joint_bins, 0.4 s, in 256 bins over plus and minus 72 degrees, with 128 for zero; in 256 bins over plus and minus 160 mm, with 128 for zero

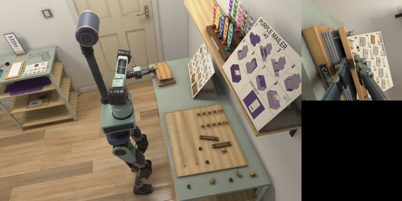R joints -78 78 15 83 -107 96 -112, 314 533 74, 99 9 -6, 6 1 100, 16. Torso joints 426. Base. Camera 222 -1045 1399, 0 68 -73, 98 -14 -12

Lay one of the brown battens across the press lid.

125 127 130 130 131 130 129 31 128 128 128 128
